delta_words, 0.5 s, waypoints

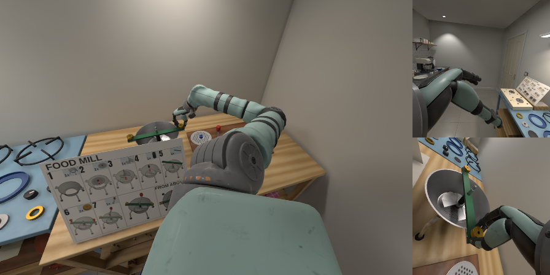R -112 462 570, 0 100 -1, -93 1 36, 21, tips 13 22 104, 18 55 106, 4 55 105. L -421 46 -263, -60 54 58, 78 27 56, 81, tips 13 10 103, 18 -89 104, 3 -89 105. Base. Head -80 43. Camera 631, 2 69 72, 100 -3 0

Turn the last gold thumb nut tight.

R right 2 cw 63 close 15t501511497i499489497m500496498 L away 1 B500500500
